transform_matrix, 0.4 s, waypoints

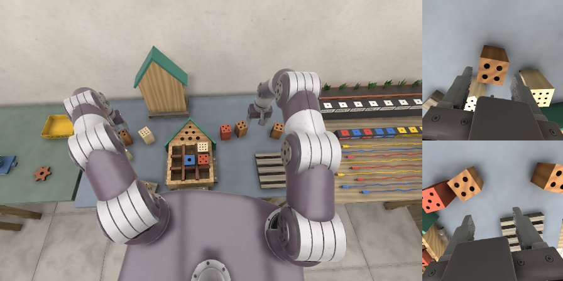R 557 -148 979, 0 0 -100, 17 -99 0, 65. L 471 520 930, 0 0 -100, 55 -83 0, 65. Base. Camera 10 9 1751, 49 5 -87, 11 -99 0
right matrix: 0.986 0.166 0.002 0.557 0.166 -0.986 -0.002 -0.148 0.001 0.002 -1.000 0.979; gripper: 0.065
left matrix: 0.833 0.553 -0.002 0.471 0.553 -0.833 -0.002 0.520 -0.003 0.000 -1.000 0.930; gripper: 0.065
base: 0.000 0.000 0.000

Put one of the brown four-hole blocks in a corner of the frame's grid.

right matrix: 0.986 0.166 0.003 0.557 0.166 -0.986 -0.003 -0.148 0.002 0.003 -1.000 0.978
left matrix: 0.833 0.553 0.004 0.471 0.553 -0.833 0.007 0.521 0.007 -0.004 -1.000 0.896
